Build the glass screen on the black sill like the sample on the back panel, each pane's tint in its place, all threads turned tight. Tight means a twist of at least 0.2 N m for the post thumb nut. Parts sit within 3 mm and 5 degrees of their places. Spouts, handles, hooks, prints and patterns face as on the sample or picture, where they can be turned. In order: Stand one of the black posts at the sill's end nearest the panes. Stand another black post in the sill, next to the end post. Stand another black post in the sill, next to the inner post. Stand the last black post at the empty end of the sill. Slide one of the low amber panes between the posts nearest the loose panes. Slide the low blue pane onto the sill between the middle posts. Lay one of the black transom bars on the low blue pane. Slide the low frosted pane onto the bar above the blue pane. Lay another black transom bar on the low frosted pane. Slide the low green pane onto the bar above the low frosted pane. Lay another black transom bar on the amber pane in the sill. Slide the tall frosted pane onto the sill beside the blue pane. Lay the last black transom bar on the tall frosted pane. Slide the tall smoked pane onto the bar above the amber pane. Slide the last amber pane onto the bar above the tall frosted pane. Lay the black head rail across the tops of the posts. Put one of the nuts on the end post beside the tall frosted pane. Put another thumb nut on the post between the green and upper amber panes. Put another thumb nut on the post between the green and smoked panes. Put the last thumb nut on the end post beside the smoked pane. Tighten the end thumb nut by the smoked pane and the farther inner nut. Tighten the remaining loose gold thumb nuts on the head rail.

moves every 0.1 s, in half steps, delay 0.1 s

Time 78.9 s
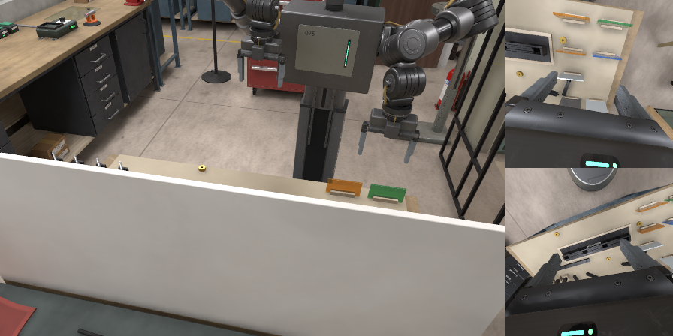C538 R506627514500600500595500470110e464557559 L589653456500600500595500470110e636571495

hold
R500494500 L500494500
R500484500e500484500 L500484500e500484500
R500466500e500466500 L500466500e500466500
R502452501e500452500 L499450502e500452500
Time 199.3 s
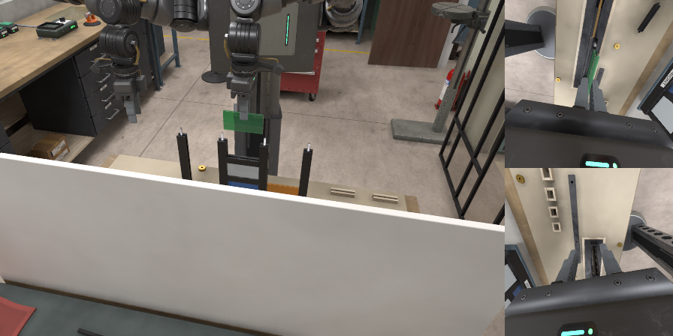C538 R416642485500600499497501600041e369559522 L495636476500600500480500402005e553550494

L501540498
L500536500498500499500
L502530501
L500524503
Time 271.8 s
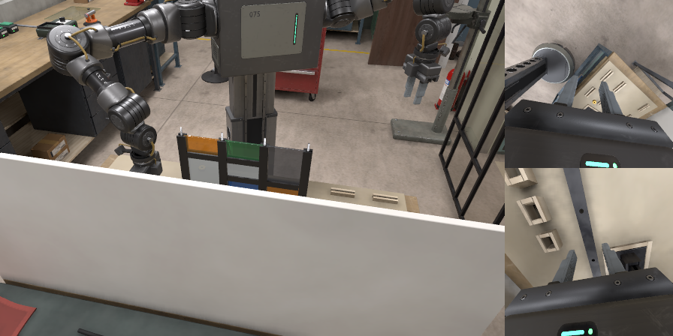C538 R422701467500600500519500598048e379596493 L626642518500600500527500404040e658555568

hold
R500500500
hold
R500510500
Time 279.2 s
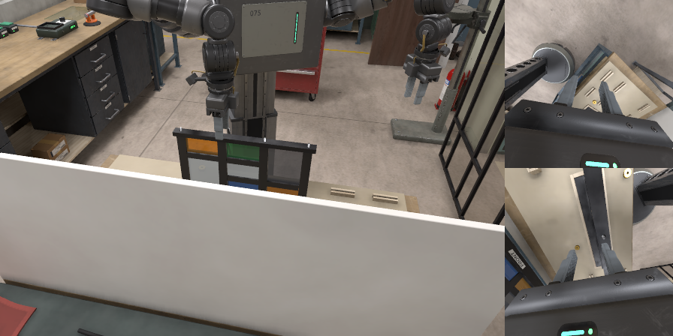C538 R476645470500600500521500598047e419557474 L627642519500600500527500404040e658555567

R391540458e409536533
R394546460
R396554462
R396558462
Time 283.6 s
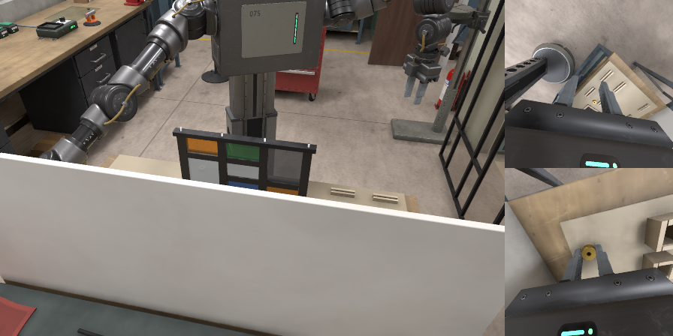C538 R363717427500600500520500598025e405628481 L627642518500600500527500404040e658555568

R506464502
R523452510500502500500e467414487
R546446518
R568440523
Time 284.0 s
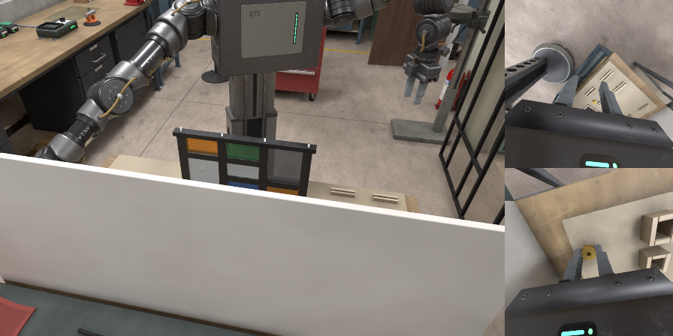C538 R364712427500600499521501598025e403621479 L627642518500600500527500404040e658555568

R583436527
R594436533500498500500
R601440533
R605442534
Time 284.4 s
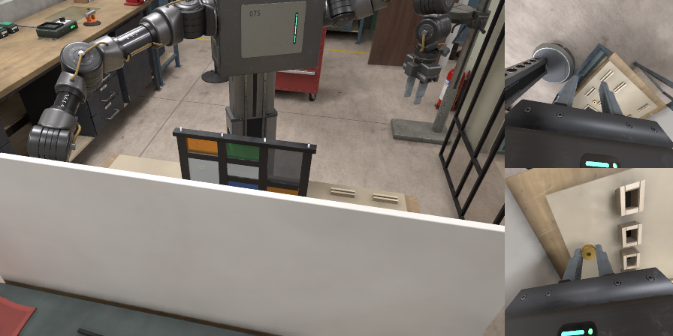C538 R379701432500600500520500598025e387603486 L626642519500600500527500404040e658555568

R607442535e478462518
R609444536
R607444538
R609444536501500498500
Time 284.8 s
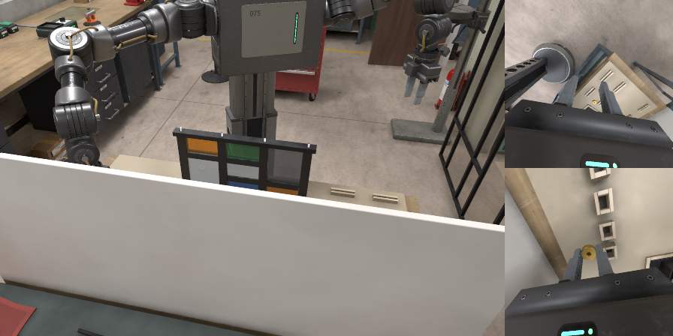C538 R399690438499600499520501598025e381595491 L627642518500600500527500404040e658555567

R606444537e515462484 Le498500499
R607444535e526450477
R607444535e536442470
R607444538e539444470
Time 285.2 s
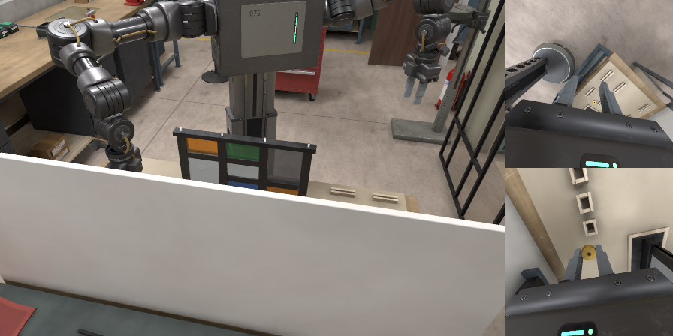C538 R419679445500600499520501598025e383589489 L626642518500600500527500404040e658555567

R607442538e550440465
R607444538e555444465
R607444535e561448464
R606444537e567442466
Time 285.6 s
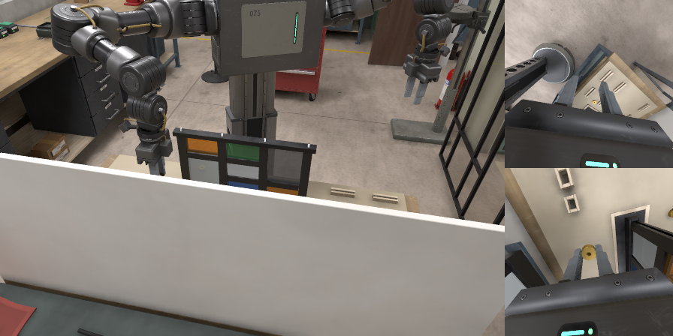C538 R439668451500600499520501598025e391578483 L627642519500600500527500404040e658555567

R607442535e573438468
R606442537e579442470
R606444537e582450473
R606446537e586446478
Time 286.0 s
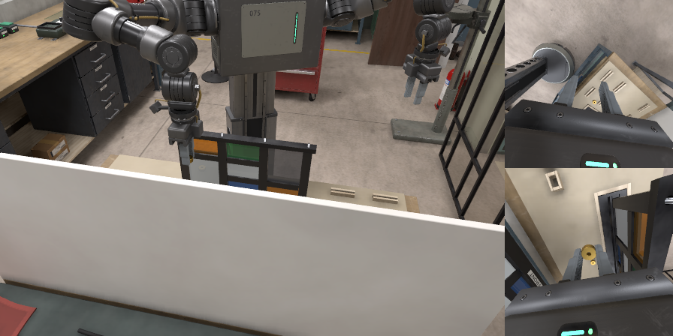C538 R459657458500600499520501598025e405567477 L627642518500600500527500404040e658555567

R610450535e596436484
R607456535e600442489
R605464534e597456489
R597474532e589474490
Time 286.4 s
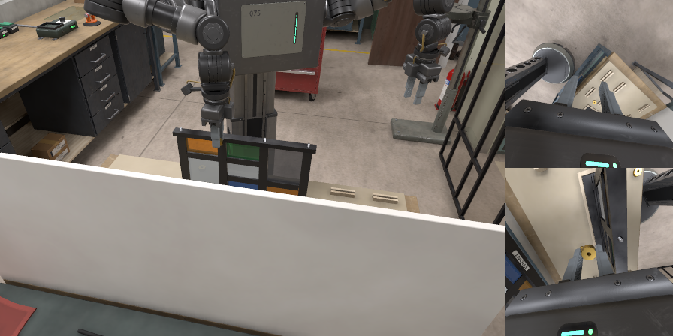C538 R479648465500600499520501598025e423556473 L627642518500600500527500404040e658555567

R576484526e572484493
R550494517
R524498508
hold
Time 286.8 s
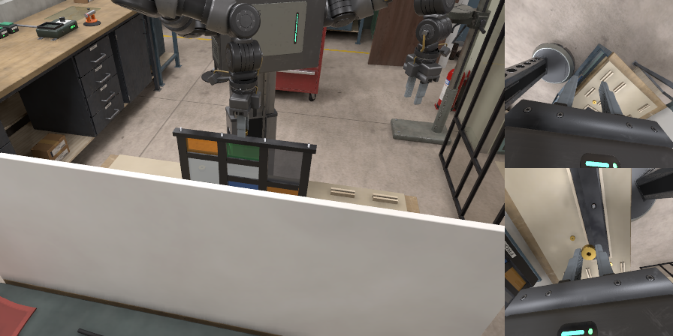C538 R495644470500600500520500598025e437552472 L627642519500600500527500404040e658555567

hold
hold
hold
B500500495
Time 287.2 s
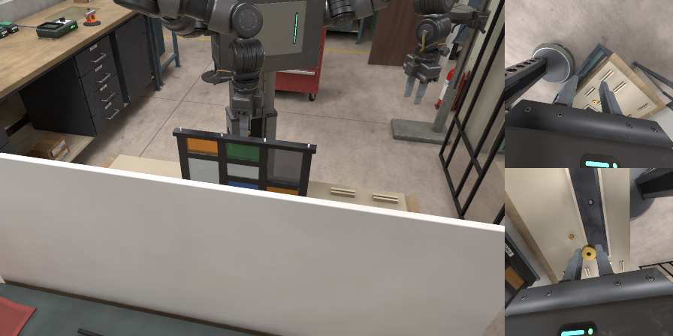C538 R495644470500600500520500598025e438552472 L626642518500600500527500404040e658555567

B500500482
L498500499 B500500464
R494500498 B500500448
R491500498 L491498495 B500500438
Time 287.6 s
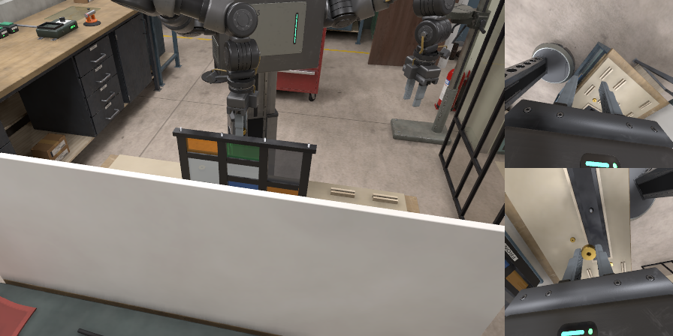C538 R490644471500600500525500597025e433552475 L624642513500600500523500403040e657555560

B500500431
B500500428
R500498503 B500500428
B500500435
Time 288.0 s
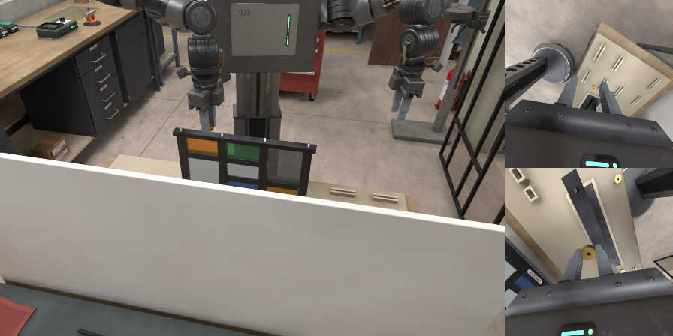C538 R466644476500600500543500590025e411552492 L605642491500600500503500400040e648555532

B500500445
B500500459
R503500500 B500500476
L506500502
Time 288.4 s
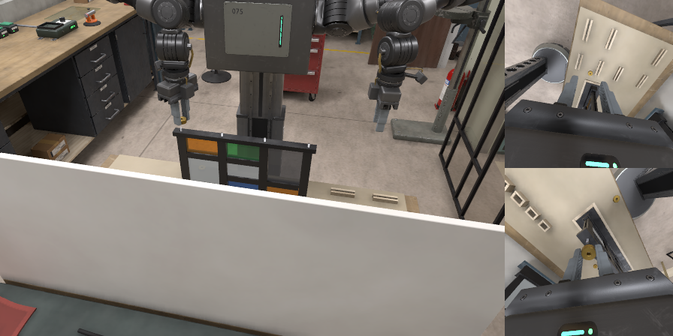C538 R448644485500600500557500582025e396552509 L587642477500600500487500401040e636555510

R508498499
hold
hold
hold
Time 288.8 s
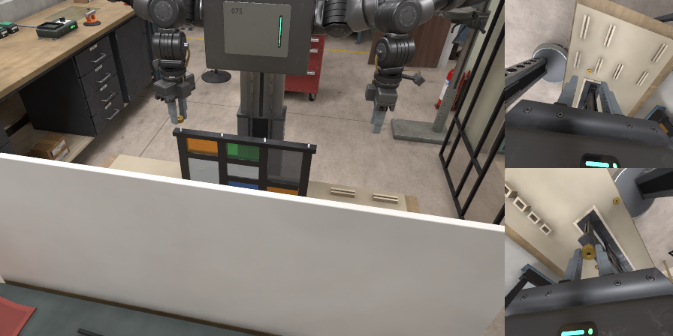C538 R447644486500600500558500581025e395552510 L587642476500600500486500401040e635555508

hold
R498512499
R501522498
R503526500500498500500
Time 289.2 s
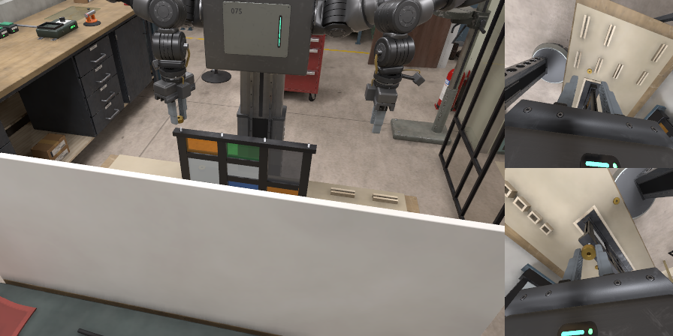C538 R447644485500600500558500581025e395553510 L586642476500600500486500401040e635555508

R501524498
R500522500
R497520500
R499512502
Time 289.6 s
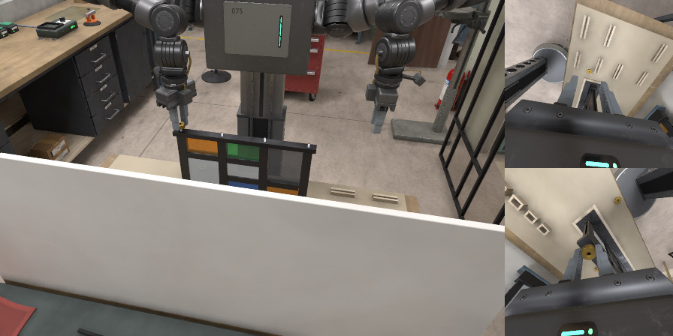C538 R448649485500600500557500582025e396556508 L587642476500600500486500401040e635555508

hold
hold
R500502500500500500513
hold
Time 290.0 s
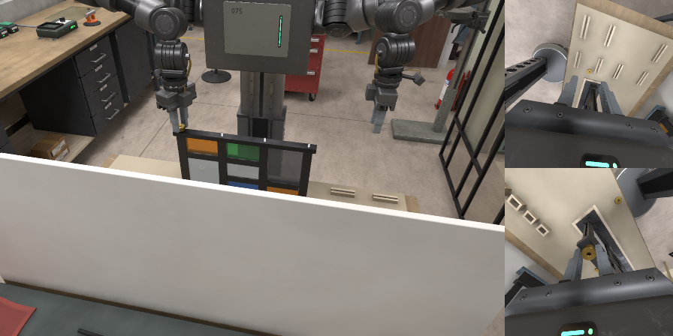C538 R447651485500600500558500582025e396557508 L587642476500600500486500401040e635555508

hold
hold
R500488500
R500470500
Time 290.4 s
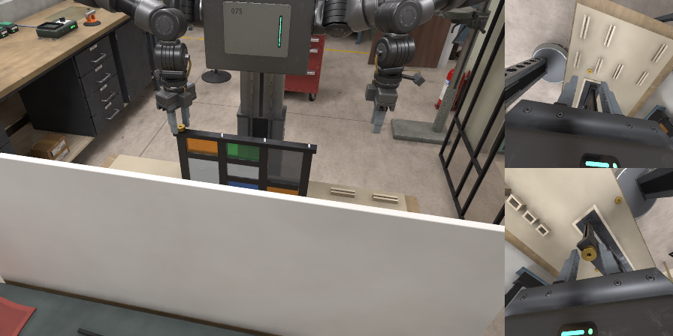C538 R447651485500600500558500582038e396557507 L586642476500600500486500401040e635555508

R502454517500494500500
R509450547500484500500
R516466581500474500508e497462523
R520496602500468500500e501478511
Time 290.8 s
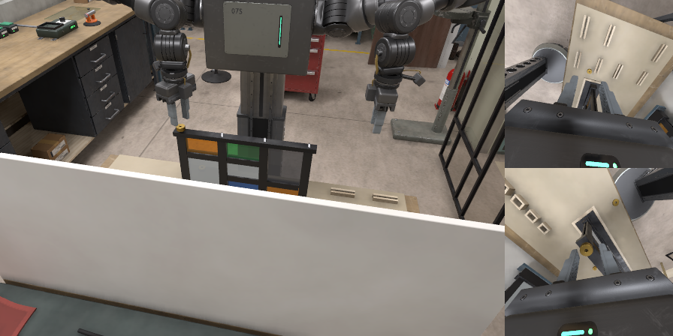C538 R448644488500600500554500584038e395553510 L587642476500600500486500401040e635555508

R520536602500468500500e511508489
R516576586503472500500e520544465
R514602564503478500500
R508616545503484500500
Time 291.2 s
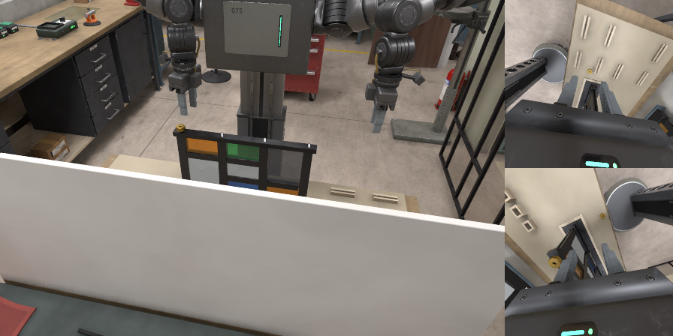C538 R452649507500600499536501593046e396553509 L587642477500600500486500401040e635555508

R507620533500488500500
R505624529500490500500
R505624529500490500500
R503624528500492500500e521626473
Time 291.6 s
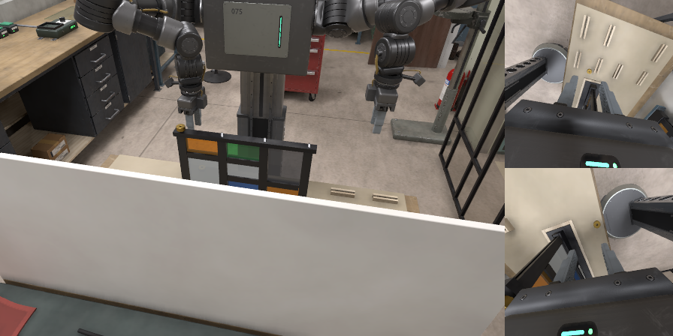C538 R453671514500600500528500596046e402573499 L587642476500600500486500401040e635555508

R503618525498492499500
R504612524498492499500
R504596521
R502574517500496500500
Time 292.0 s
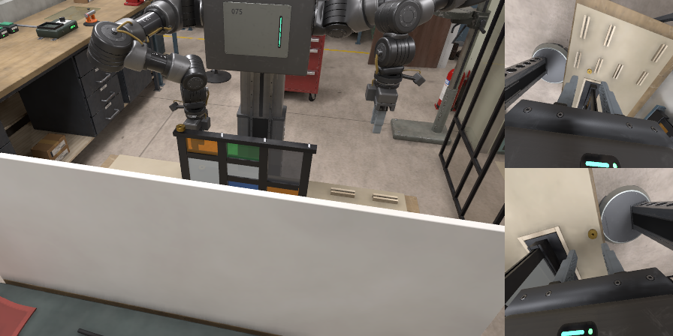C538 R454694519500600500522500597046e405597495 L587642476500600500486500401040e635555508

R500544510500496500500
R501520506
hold
hold
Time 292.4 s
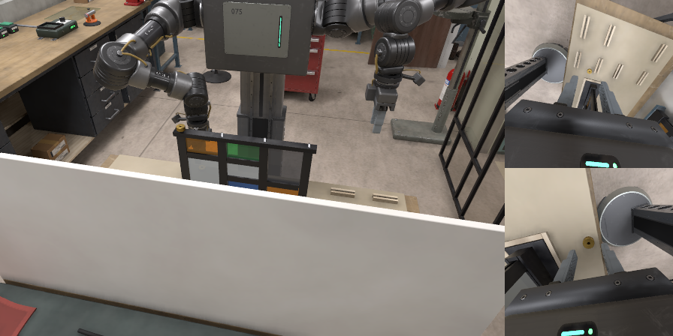C538 R454705521500600500520500598046e405608496 L586642476500600500486500401040e635555508

hold
R501514498
R501530498
R500546500
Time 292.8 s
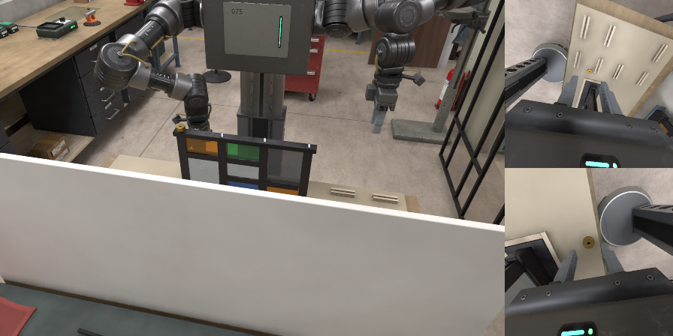C538 R455706521500600500520500598046e406608496 L587642476500600500486500401040e635555508

R498550499e499538512
R500546500
R500532500
R500518500
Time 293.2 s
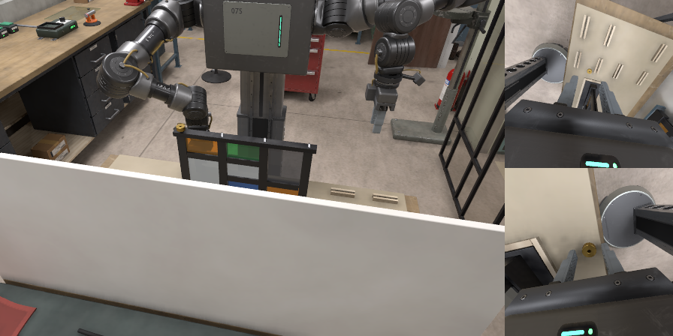C538 R455715521500600500520499598046e405616498 L586642476500600500486500401040e635555508

hold
hold
R500498500500500500460
R500500500500500500460
R500500500500500500460
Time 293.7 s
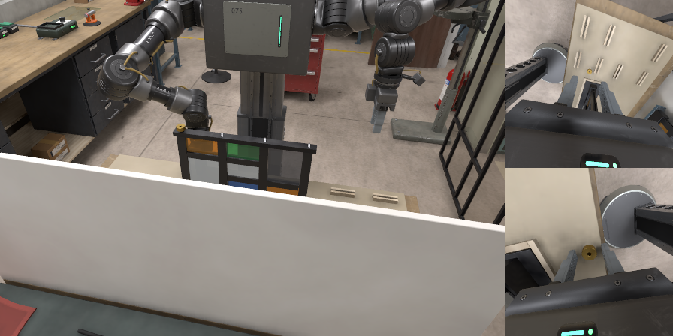C538 R454717521500600500520500598046e405617499 L586642476500600500486500401040e635555508

hold
R499498502500500500469
hold
R500496500
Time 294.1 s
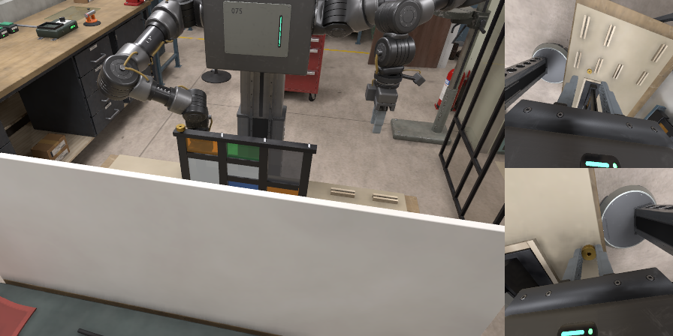C538 R454717521500600500520500598025e405618499 L586642476500600500486500401040e635555508

R501484498
R502466497
R509438489
R514416478
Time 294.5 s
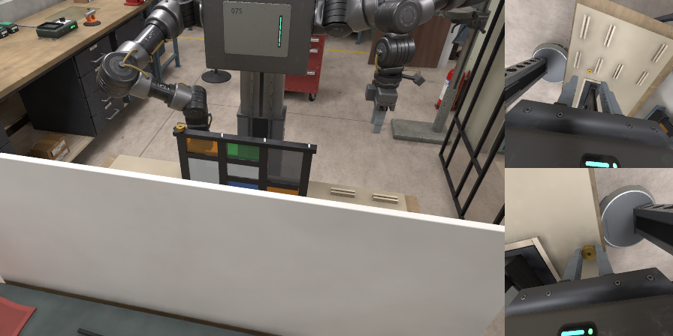C538 R455713520500600500520500598025e405615498 L586642476500600500486500401040e635555508

R521400466
R522396459e522392482
R524396456
R526396454
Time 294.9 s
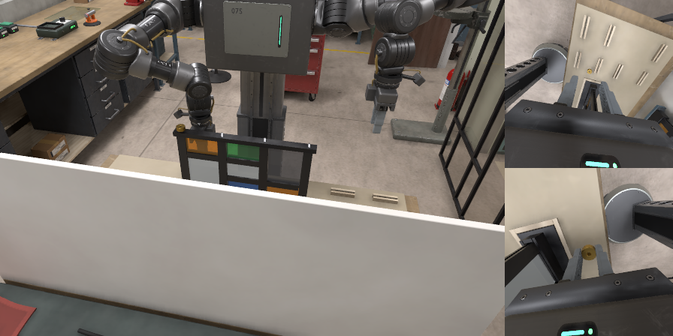C538 R458694514500600500520500598025e408599494 L587642476500600500486500401040e635555508

R526396454
R526398454
R526398454
R526398454e512406517
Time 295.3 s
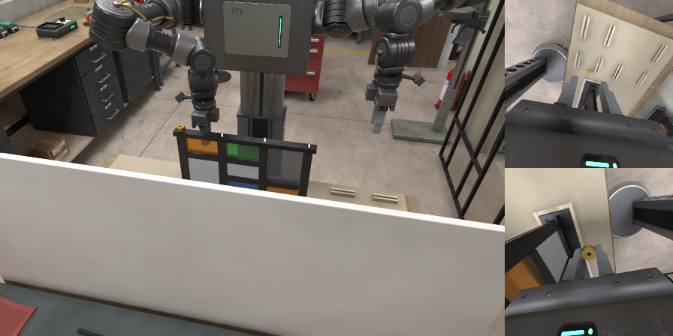C538 R463674505500600500520500598025e410579494 L586642476500600500486500401040e635555508

R527396453
R528398451
R528402451
R530408445
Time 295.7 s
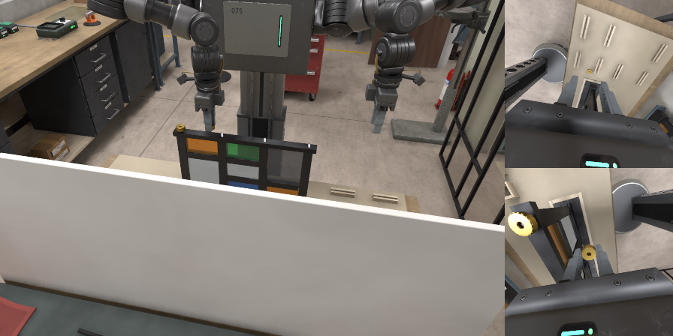C538 R468655496500600501520499598025e412562498 L587642476500600500486500401040e635555508

R539438434
R543470425
R538494435
R525500451e536498493
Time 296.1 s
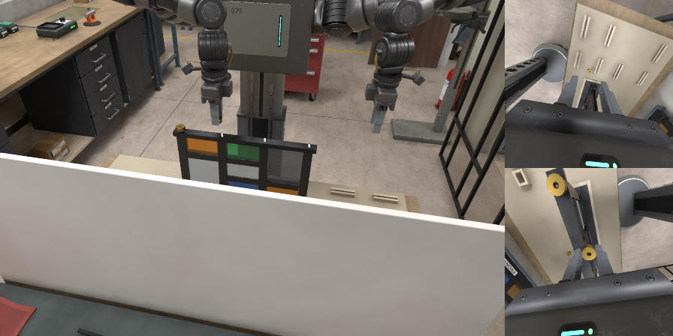C538 R476644484500600501520499598025e418555499 L586642476500600500486500401040e635555508

R512500474497500500500
hold
hold
hold
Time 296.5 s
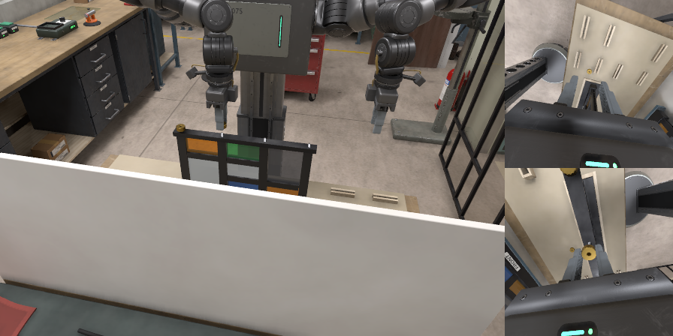C538 R478644479500600500520500598025e423554498 L587642476500600500486500401040e635555508

hold
R500512500
R500522503
R500526503
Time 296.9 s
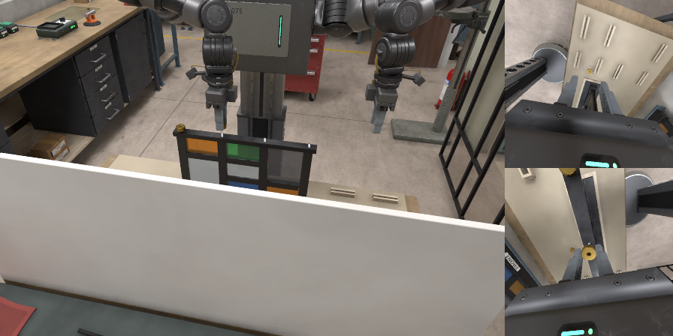C538 R478645479500600500520500598025e423555498 L587642476500600500486500401040e635555508

R499522502
R499522502
R500520500
R500512500
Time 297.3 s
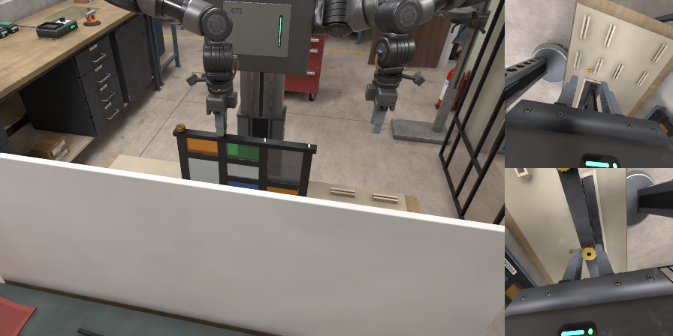C538 R478650479500600500520500598025e423558497 L586642476500600500486500401040e635555508

hold
R500502500
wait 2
R500502500500500500513
hold
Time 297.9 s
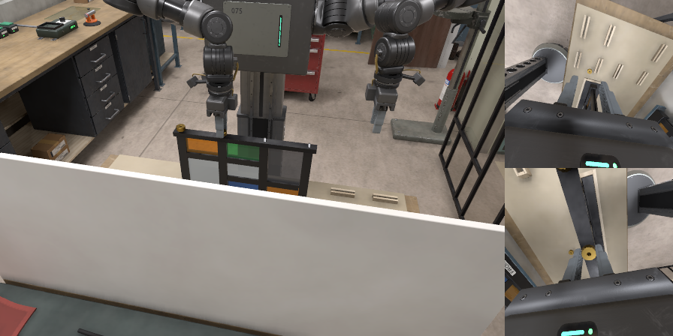C538 R478651479500600500520500598025e424559496 L586642476500600500486500401040e635555508

hold
hold
hold
hold
R499490502 L494504495500500500506
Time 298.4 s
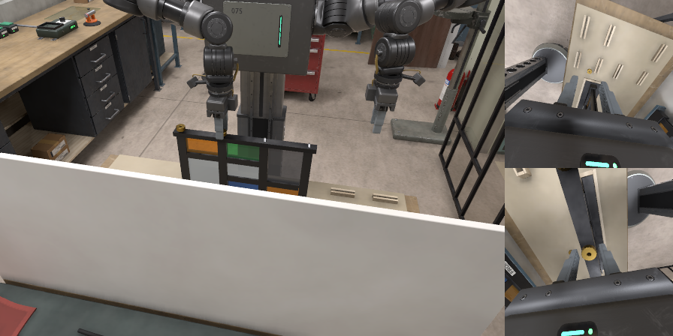C538 R478651479500600500520500598038e424559496 L587642476500600500486500401040e635555508

R500472500 L479510484
R482456504 L459522468
R452448513 L436534452500502500500
R415460525500500500503 L420542440
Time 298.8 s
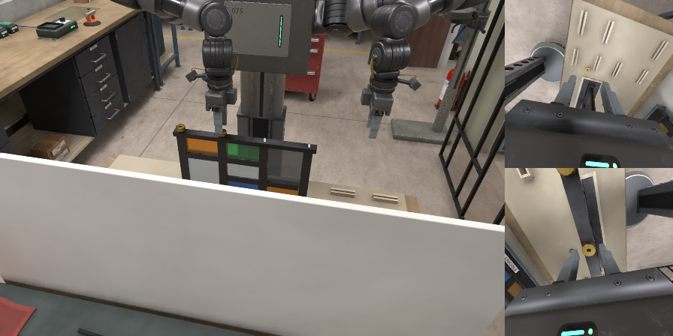C538 R477645480500600500520500598038e423556497 L582645472500600500485500401046e632555504

R391476532500498500500e399478545 L408546433500502500500
R379492535e391490549 L403548429
R378498536501498498500e389498555 L404548431498502499500e407542427
R379500538500498500500e394492564 L406548432499502502500e405546433
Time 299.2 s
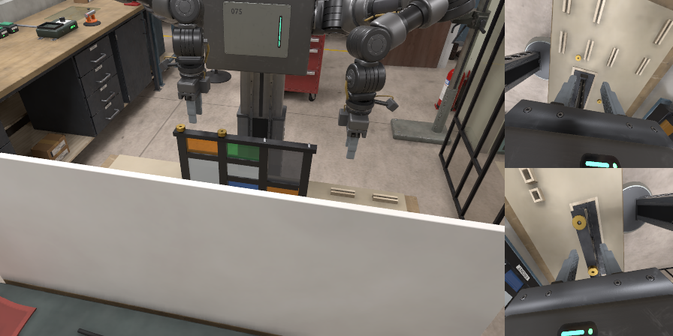C538 R457641486500600500519500598041e405552505 L565654460501600501484501401046e615558489

R382502537500498500500e405486573 L408550436499502502500
R382502537502496501500e407492577 L403554445499502502500
R381502539e406506579 L398556461
R379502538e408518583 L397564476497502500500
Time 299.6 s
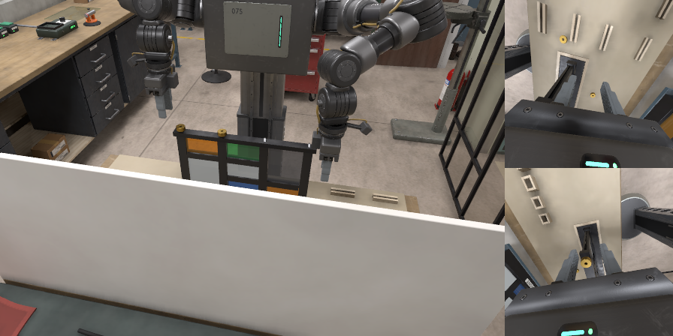C538 R434641492500600500517500599041e385551519 L547664448500600501483501401046e596566478

R378502536500498500500e414522588 L404574483
R383502536 L409586487500502500500
R390500534 L415586489500502500500
R407502529500498503500 L413590491
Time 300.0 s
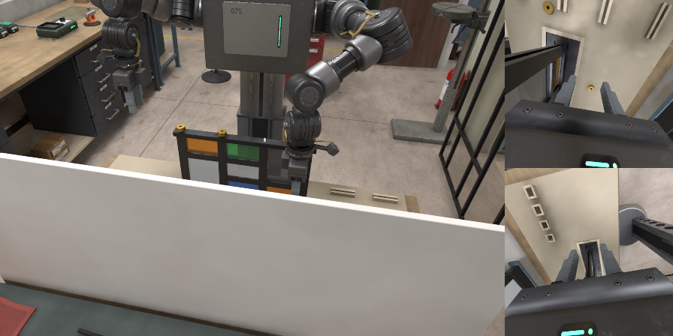C538 R411642500501600500516500599041e368555535 L528678445501600501482501402046e577576471

R430502521 L413588488
R457500512 L415586489499502502500
R481500505 L417582489
L431572491
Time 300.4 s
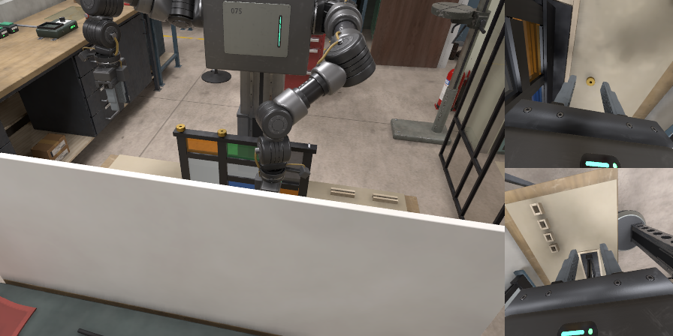C538 R399642503500600500515500599041e359560547 L512695443500600501481501402046e559591470

L449552493
R502498501500500500500 L471530495
R502498501 L487514497
hold
